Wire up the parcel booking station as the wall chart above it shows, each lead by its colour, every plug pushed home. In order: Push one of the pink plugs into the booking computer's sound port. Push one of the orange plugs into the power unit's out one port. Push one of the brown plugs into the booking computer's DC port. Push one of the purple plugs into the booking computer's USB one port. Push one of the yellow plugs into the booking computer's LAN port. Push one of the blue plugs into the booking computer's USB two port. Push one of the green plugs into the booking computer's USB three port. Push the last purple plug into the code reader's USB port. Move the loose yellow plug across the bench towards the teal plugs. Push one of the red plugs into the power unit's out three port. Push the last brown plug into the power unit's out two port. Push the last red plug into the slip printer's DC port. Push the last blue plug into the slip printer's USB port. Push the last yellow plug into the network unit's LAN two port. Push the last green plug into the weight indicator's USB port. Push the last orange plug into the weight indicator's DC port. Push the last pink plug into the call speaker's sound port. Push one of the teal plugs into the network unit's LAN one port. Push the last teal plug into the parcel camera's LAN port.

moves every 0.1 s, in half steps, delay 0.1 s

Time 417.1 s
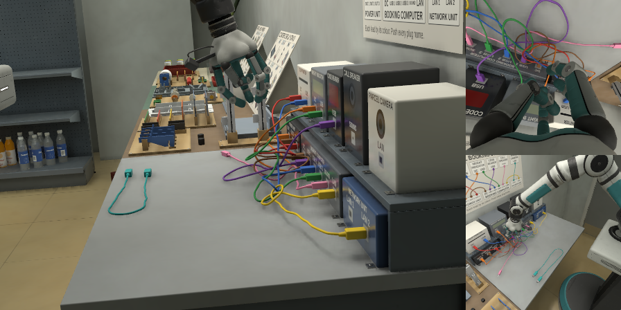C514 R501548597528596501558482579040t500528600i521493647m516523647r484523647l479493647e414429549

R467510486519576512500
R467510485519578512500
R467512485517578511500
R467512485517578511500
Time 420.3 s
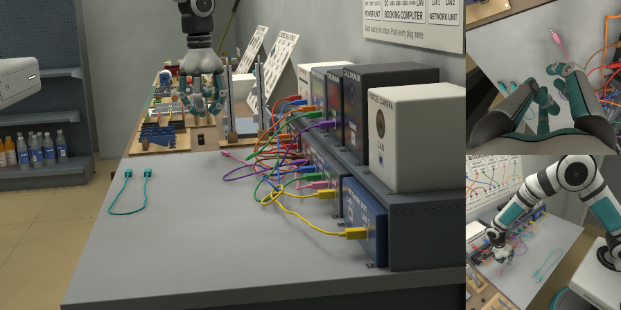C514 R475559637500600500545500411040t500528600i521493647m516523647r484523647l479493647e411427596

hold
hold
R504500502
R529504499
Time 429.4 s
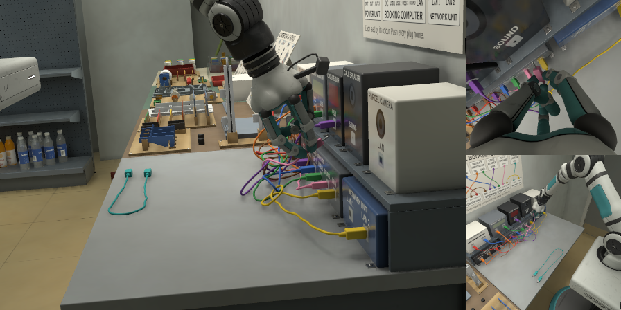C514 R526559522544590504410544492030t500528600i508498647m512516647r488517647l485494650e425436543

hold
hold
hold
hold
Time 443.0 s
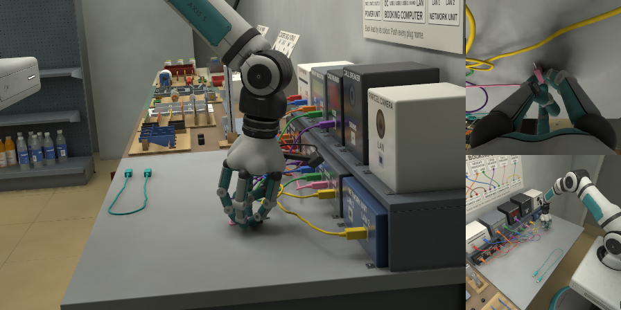C514 R499587513483598508414489450030t500528600i508498647m512516647r488517647l485493650e437459535

Ri506498501l498499501
Rl496499501
Rl494499501
Ri505498500l494499500
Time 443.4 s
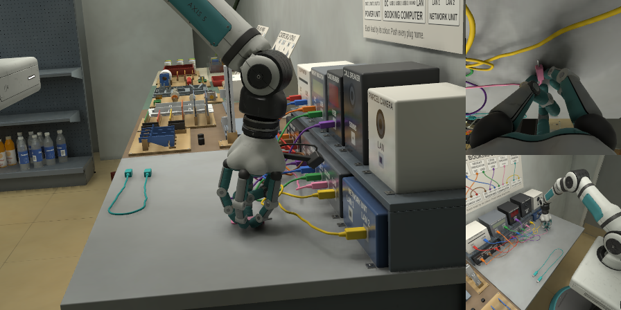C514 R499587513483598508414489450030t500528600i514497648m512516647r488517647l482492651e437459535

Ri506498501l496500500
Ri506498500l501501499
R499498502l504501500
Ri505498500
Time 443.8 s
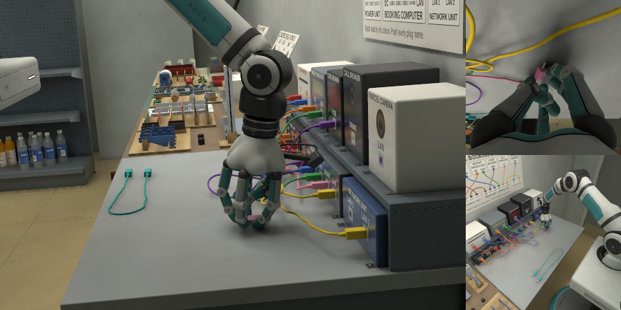C514 R499587513483598508414489450030t500528600i519495648m512516647r488517647l480492650e437459535

Ri505497500l503501500
Ri505497500l504501499
Rl505501498
Ri501500501l505501498
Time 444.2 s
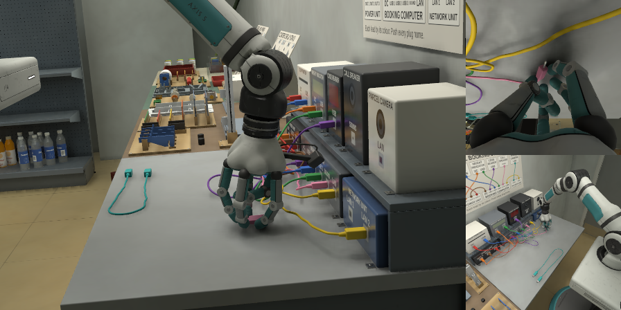C514 R499587513483598508414489450030t500528600i523493647m512516647r488517647l484493650e437459535

Ri498501501l504501498
Ri495503500l502501498
Ri495503500l500500499
Ri495503500l496499501
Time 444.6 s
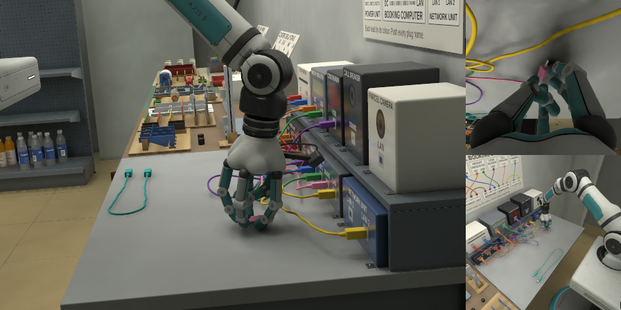C514 R499587513483598508414489450030t500528600i520495647m512516647r488517647l486493648e437459535

Ri496502500l495499503
Ri498500500
Ri501498500l499500501
R498498499i503498500
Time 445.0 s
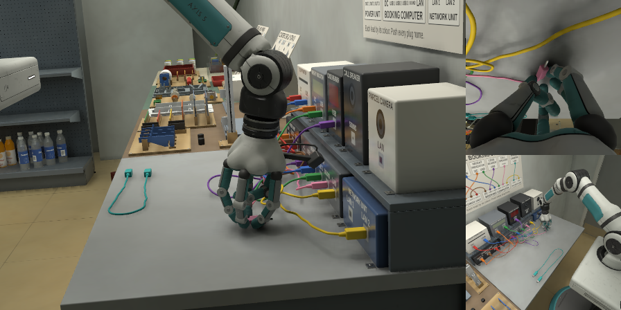C514 R499587513483598508414489450030t500528600i517496648m512516647r488517647l481492651e437459535

Rl502501499
hold
Ri503499500
Ri504499500
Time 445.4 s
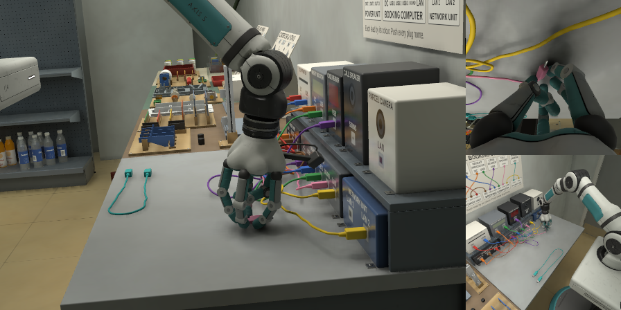C514 R499587513483598508414489450030t500528600i519495647m512516647r488517647l483493650e437459535

Ri504498500
hold
hold
R499498502i500500502
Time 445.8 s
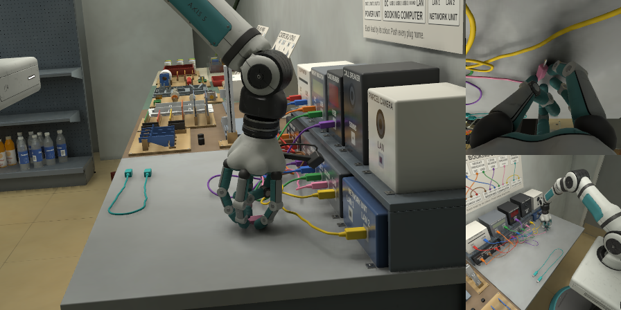C514 R499587513483598508414489450030t500528600i522494647m512516647r488517647l483493650e437459535

R497498512i497501501
R495496524i494502501
R490498535i494501500
R491496537i496500499
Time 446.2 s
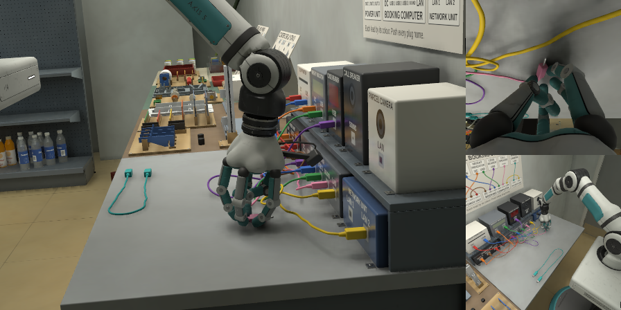C514 R498587517483598508414489450030t500528600i518495648m512516647r488517647l483493650e437457537

R492484525i501499499
R494470510498500499500i503499500
R488464504494500493500i504499500l499500500
R481464503490500487500l496499500
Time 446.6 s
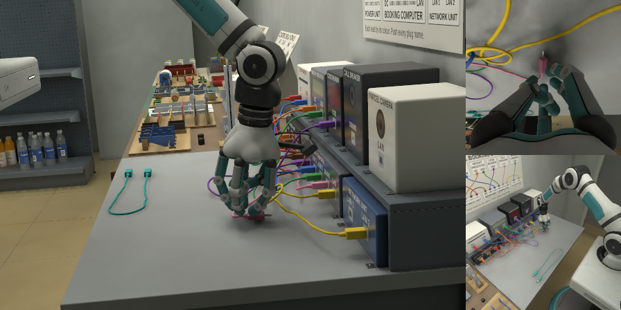C514 R497582521485599506414489450030t500528600i519494648m512516647r488517647l483493650e434451540

R477464504486500486500i502499499l494499500
R479468504486500486500l494499500
R486480503490500492500
Rl498500499
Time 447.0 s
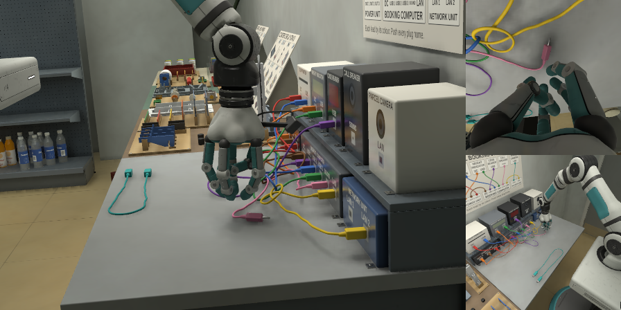C514 R493576521494600497413493451030t500528600i521494647m512516647r488517647l477492650e429440543

hold
Rl500501498
R498498499l502501498
hold
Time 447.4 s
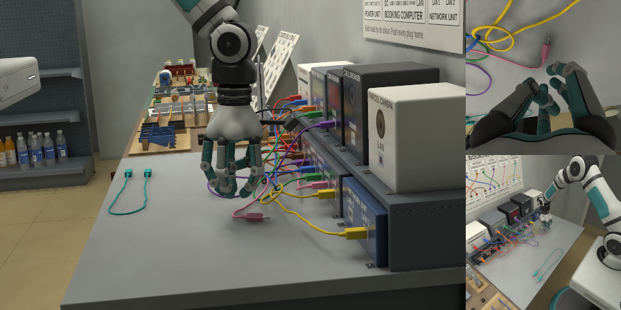C514 R493576521494600497413493451030t500528600i521494647m512516647r488517647l478493648e429440543

Rl501500499
R499498497
hold
hold
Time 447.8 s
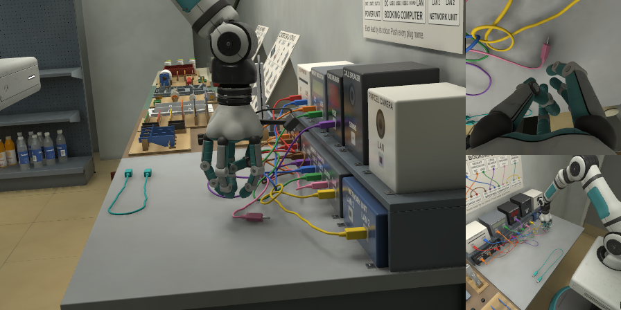C514 R493576521494600497413493451030t500528600i521494647m512516647r488517647l479493647e429440543

hold
hold
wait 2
R502502501501514498500
R504506500500526496500
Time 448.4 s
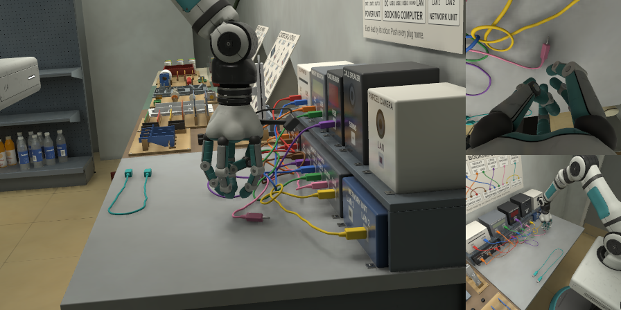C514 R493576521494600497413493452030t500528600i521494647m512516647r488517647l479493647e429441543

R507508499500532494500
R507508499502532494500
R508508497502532496500
R507508499502532496500
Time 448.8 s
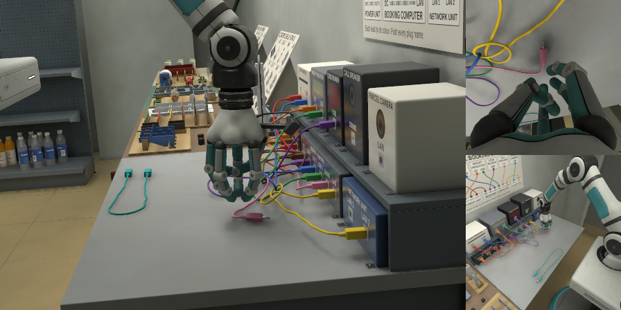C514 R495578521497600499404496474030t500528600i521494647m512516647r488517647l479493647e430442542

R505508498500532496500
R505508498500530496500
R507508499502530496500
R507510499502530496500
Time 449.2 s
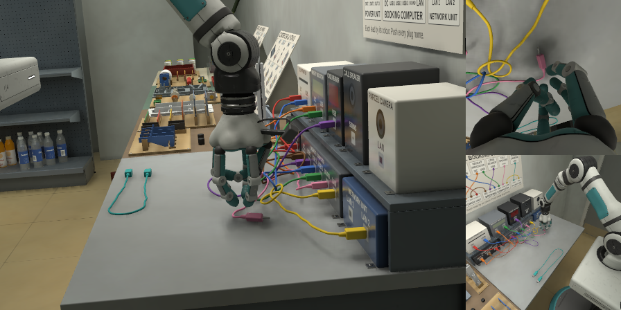C514 R497580520499600499400499497030t500528600i521494647m512516647r488517647l479493647e431444541

R505522498500524496500
R503532499501516498500
R500530500500508500500
R500520500
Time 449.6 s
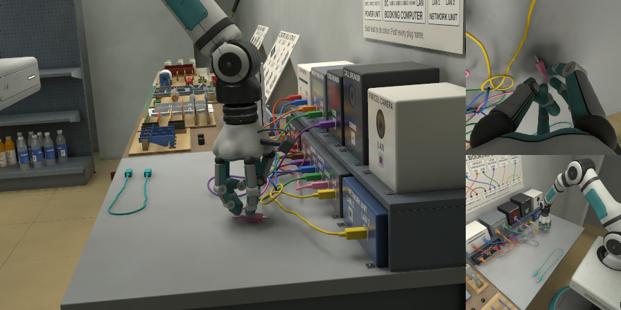C514 R499586520501600500401500512030t500528600i521494647m512516647r488517647l479493647e433448540

R500510504
R501502507
R500498506
Rm500500499
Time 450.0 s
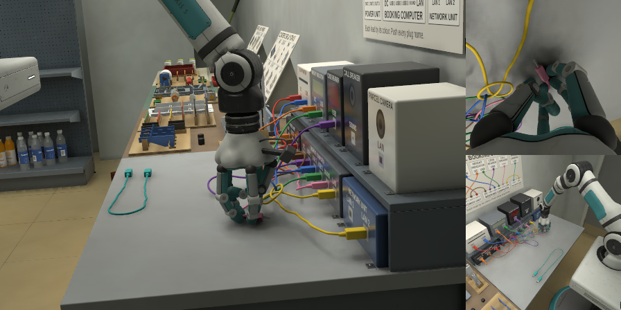C514 R499588521501600500401501513030t500528600i521494647m512516647r488517647l479493647e434449541

Rm500501499
hold
hold
Rm500500501
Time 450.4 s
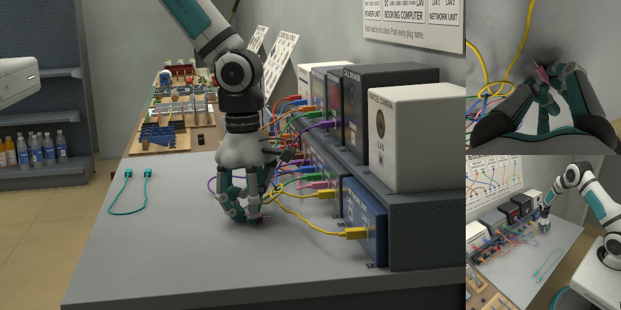C514 R499588521501600500401501513030t500528600i521494647m512517646r488517647l479493647e434449541

hold
hold
R497498497505502498500
R494496493507504499500
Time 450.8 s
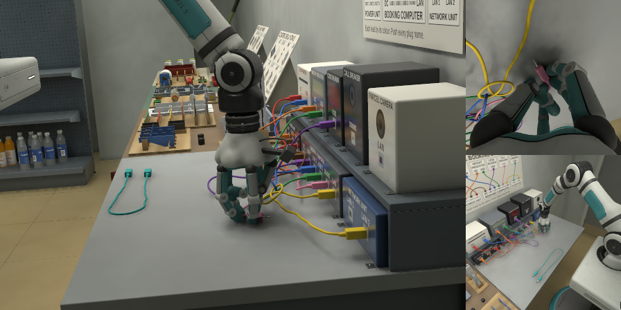C514 R499588521501600501401501513030t500528600i521494647m512517647r488517647l479493647e433448540

R494496493505504498500m500499499
R497498497
hold
hold
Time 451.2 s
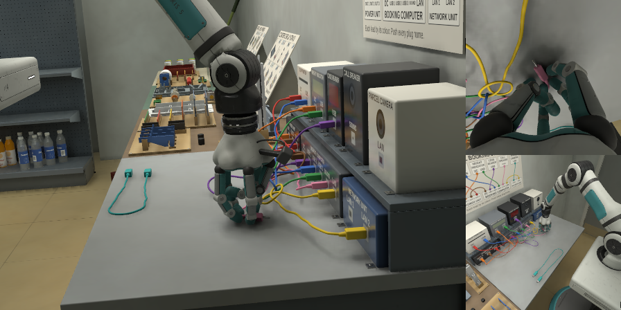C514 R498588520502600503401501515029t500528600i521494647m512516646r488517647l479493647e433448539

Rm500501501
Ri494501500l506502500
hold
Ri494502500
Ri494502500l506502500
Ri494502500l506502500
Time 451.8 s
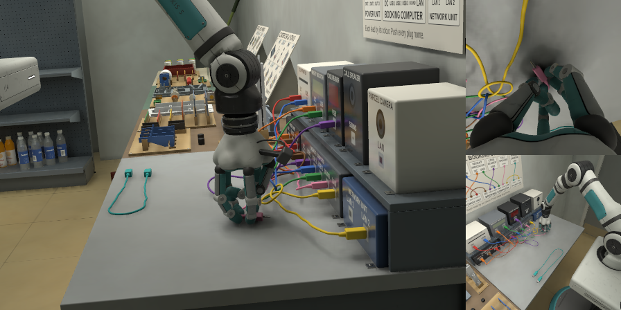C514 R498588520502600503401501515030t500528600i515495647m512517647r488517647l484495647e433448539

Rl506502500
Ri494502499l506502499
Ri493503498l508502498
Ri492503497l511502496
